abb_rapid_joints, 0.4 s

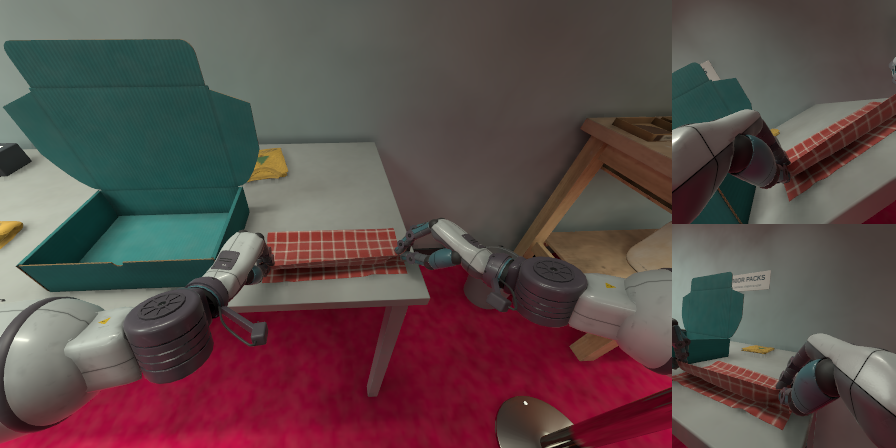R joints 70 80 -64 132 -19 -18 118, 624 -196 48, 37 60 -71, 85 11 52, 0, tips 19 56 151, 29 67 154, 6 67 154. L joints 91 61 -84 142 -5 -69 87, 621 111 46, 50 -16 -85, -84 12 -52, 0, tips 18 -51 154, 27 -63 155, 6 -61 155. Torso joints 334. Base. Head -5 42. Camera 247 -7 491, 74 -7 -67, -9 -100 0
T_ROB_R: MoveAbsJ [70.1,80.0,-63.6,132.0,-18.9,-18.3,118.1], vmax, fine, tool0;
T_ROB_R: g_MoveTo 0.0;
T_ROB_R: Set_thumb [18.9,55.9,150.8];
T_ROB_R: Set_index [29.5,67.4,153.9];
T_ROB_R: Set_middle [5.7,66.8,153.7];
T_ROB_L: MoveAbsJ [90.7,60.7,-83.5,142.2,-5.1,-69.5,87.4], vmax, fine, tool0;
T_ROB_L: g_MoveTo 0.0;
T_ROB_L: Set_thumb [17.5,-50.6,153.9];
T_ROB_L: Set_index [27.2,-63.3,154.9];
T_ROB_L: Set_middle [5.7,-61.3,154.6];
Set_torso [334.2];
Set_base [0.0,0.0,0.0];
Set_head [-5.1,42.1];

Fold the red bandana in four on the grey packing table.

T_ROB_R: MoveAbsJ [68.7,80.0,-63.0,132.2,-21.2,-18.8,119.3], vmax, fine, tool0;
T_ROB_R: Set_thumb [24.7,75.9,142.1];
T_ROB_R: Set_index [29.6,51.1,146.7];
T_ROB_R: Set_middle [6.2,60.3,150.2];
T_ROB_L: MoveAbsJ [89.7,60.9,-83.7,142.3,-7.1,-69.2,88.0], vmax, fine, tool0;
T_ROB_L: Set_thumb [25.1,-82.9,140.8];
T_ROB_L: Set_index [29.0,-44.2,146.1];
T_ROB_L: Set_middle [6.8,-51.1,149.3];
Set_head [-5.2,41.9];
